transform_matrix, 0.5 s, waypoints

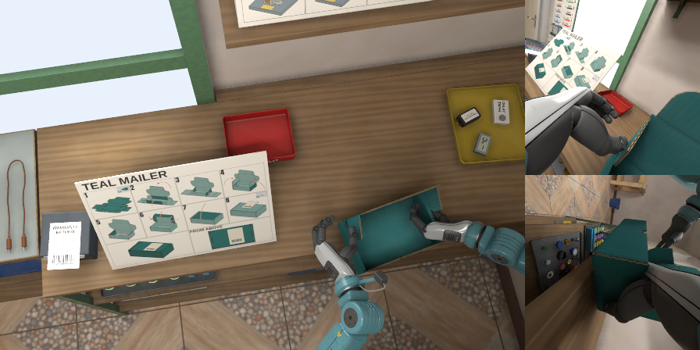R 606 -88 829, 83 14 -54, -12 99 9, 4, tips 15 39 123, 19 57 124, 5 59 124. L 568 146 947, 77 -47 -43, -53 -85 -1, 37, tips 15 -22 124, 22 -73 126, 4 -74 125. Base. Camera 322 363 2196, 30 -4 -95, -16 -99 0
right matrix: -0.545 -0.117 0.830 0.606 0.007 0.989 0.145 -0.088 -0.839 0.085 -0.538 0.829; gripper: 0.004; thumb: 0.015 0.039 0.123; index: 0.019 0.057 0.124; middle: 0.005 0.059 0.124
left matrix: 0.366 -0.528 0.766 0.568 -0.234 -0.849 -0.473 0.146 0.901 -0.006 -0.434 0.947; gripper: 0.037; thumb: 0.015 -0.022 0.124; index: 0.022 -0.073 0.126; middle: 0.004 -0.074 0.125
base: 0.000 0.000 0.000

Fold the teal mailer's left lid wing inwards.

right matrix: -0.507 -0.122 0.853 0.607 0.004 0.990 0.144 -0.089 -0.862 0.076 -0.501 0.815; gripper: 0.000; thumb: 0.019 0.066 0.108; index: 0.020 0.040 0.117; middle: 0.004 0.052 0.120
left matrix: 0.318 -0.839 0.442 0.585 -0.499 -0.545 -0.674 0.107 0.806 -0.006 -0.591 0.946; gripper: 0.027; thumb: 0.016 -0.031 0.122; index: 0.020 -0.066 0.125; middle: 0.004 -0.071 0.124
